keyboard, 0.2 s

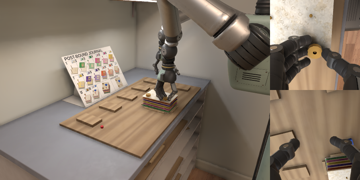R 175 381 1250, 0 100 0, 78 0 -62, 52, tips 0 -36 145, 23 103 129, 0 34 147, -23 103 129. L 160 417 960, 0 100 0, 78 0 -62, 21, tips 0 20 145, 23 -15 146, 0 -19 147, -23 -14 146. Base. Camera 1373, 0 37 93, 100 -1 0

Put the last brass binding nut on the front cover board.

R> x1 L> e1 x2 thumb 0 6 2 index 0 -1 0 middle 0 -5 1
